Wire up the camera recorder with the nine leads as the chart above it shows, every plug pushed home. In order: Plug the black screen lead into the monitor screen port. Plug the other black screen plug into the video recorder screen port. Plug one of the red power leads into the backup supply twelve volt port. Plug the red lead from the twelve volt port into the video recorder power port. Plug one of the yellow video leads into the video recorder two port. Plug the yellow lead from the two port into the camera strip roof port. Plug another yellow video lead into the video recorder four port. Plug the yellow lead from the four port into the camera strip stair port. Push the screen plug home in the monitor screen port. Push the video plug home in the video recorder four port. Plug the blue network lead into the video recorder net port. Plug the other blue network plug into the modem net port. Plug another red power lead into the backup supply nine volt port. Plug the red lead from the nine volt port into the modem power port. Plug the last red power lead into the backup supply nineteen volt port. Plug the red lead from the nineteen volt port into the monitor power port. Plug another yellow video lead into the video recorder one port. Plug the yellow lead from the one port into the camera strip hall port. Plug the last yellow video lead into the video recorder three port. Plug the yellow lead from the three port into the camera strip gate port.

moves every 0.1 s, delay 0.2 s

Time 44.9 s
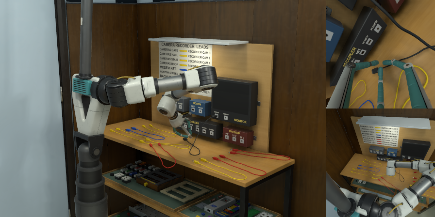C513 R534670804541571557459570442014t500486700i512507699m488507700e544571696

R502497498500477500500e497505461
R501497497500477500500e496503466
R500498498500477501500e496499474
R499499499501478501500
R499499500501478501500
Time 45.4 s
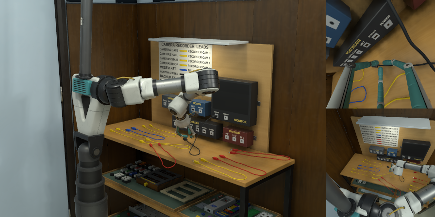C513 R533670803519572567481570431014t500486700i512507699m488507700e543573681

R499499500501481500500e498490497
R503497502501485499500
R502500501501487499500
R501501502501485499500
R500501502501482500500
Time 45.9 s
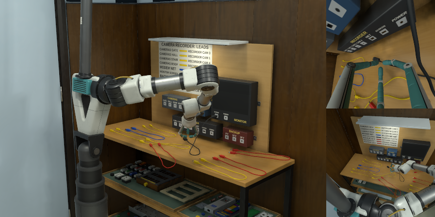C513 R533670803499572570501570428014t500486700i512507699m488507700e542570678

R500500500501481501500
R499499500501484501500
R498498501501488500500
hold
hold
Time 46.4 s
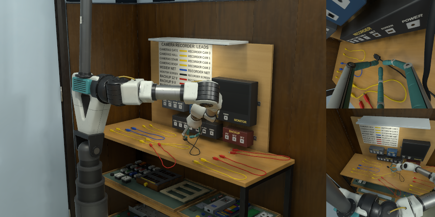C513 R533671804482572567518570431014t500486700i512507699m488507700e542586672

hold
hold
hold
R496503509501500500500
R494508518
R493514525501500500500
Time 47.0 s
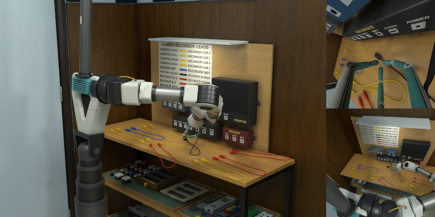C513 R532671804479571567521570432014t500486700i512507699m488507700e542587672

R494516524
R494516518
R496513511
R497508505
R498503502
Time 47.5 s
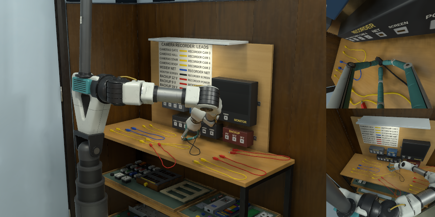C513 R530678813479571568521571433014t500486700i512507699m488507700e544591682

hold
Ri501502501m500502501
Rm499503501
Ri495498501m506498501
Ri487495496m513495496
Ri488496496
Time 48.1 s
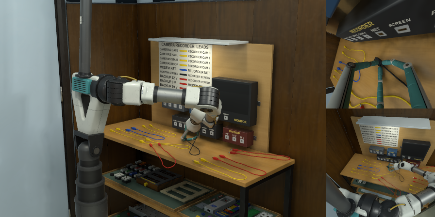C513 R530678814479570568521571433012t500486700i511505699m489505699e544592683

Ri492500497m508500497
hold
hold
hold
hold
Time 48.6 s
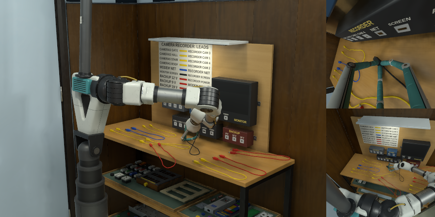C513 R530679814479570568521571433007t500486700i508502699m493502699e544592683

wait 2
R499490500
R499479499
R497465498
R495457497
R492448494e498473487
R489442492500501500500e496468482
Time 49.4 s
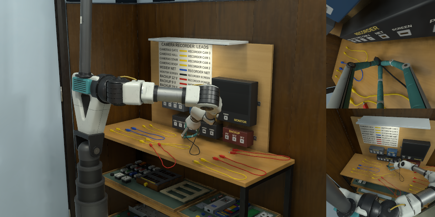C513 R530671813479570568521571433007t500486700i507503699m493503699e544587680

R487439490500506500500
R485442488500513500500
R485450486499518500500e491466479
R487461484499521501500e491476479
R492481480499523501500e492484482
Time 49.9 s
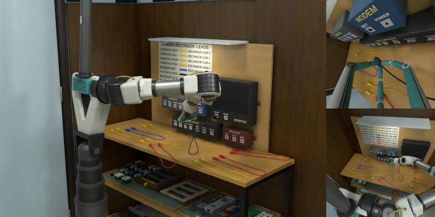C513 R526646810486570570514571431007t500486700i507503699m493503699e541569673

R497500478500524500500e494490485
R500516479499524500500e497494495
R502524483499523500500
R504528488499523500500
R505529490500524500500
